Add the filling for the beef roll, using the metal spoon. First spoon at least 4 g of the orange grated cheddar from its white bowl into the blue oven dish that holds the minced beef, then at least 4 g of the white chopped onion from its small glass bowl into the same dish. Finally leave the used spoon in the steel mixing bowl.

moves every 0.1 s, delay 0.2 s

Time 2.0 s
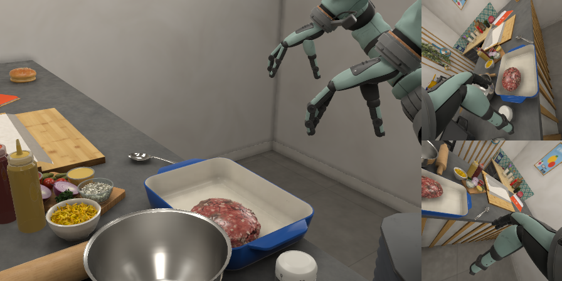C522 R548557495501600500402501517081t513490603i518589604m503590605e601530558 L551556408500600500598500483081t513510603i518411604m503411605e585549340

Rt548546491i502519490m500518495
Rt544567474i504527480m500527490
Rt513574461m500526487
R501499501t489555468m500520486
hold
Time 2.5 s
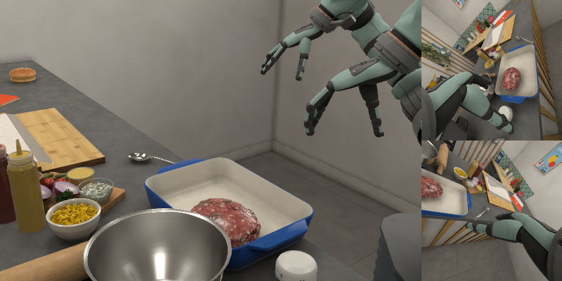C522 R548557495501600500402501517047t568555581i521613590m503617596e601530558 L551556408500600500598500483081t513510603i518411604m503411605e585549340

Rt491508496i500501499m500503497
Rt495496504i495483512m500482513
Rt493484510i493456521m500442516
Rt484472509i494436515m501418488
Rt475465500i498445504m502434464
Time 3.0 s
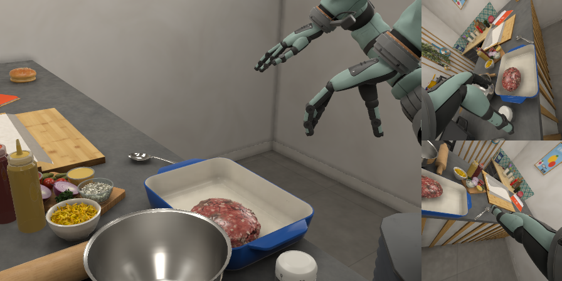C522 R548557495501600500402501517009t548578571i517596601m503602603e601530558 L551556408500600500598500483081t513510603i518411604m503411605e585549340

Rt476469493i500467497m501469463
Rt485480495m501493482
Rt493491497i500495498m501498494
Rm500500495
R498500500500500501500t498499499
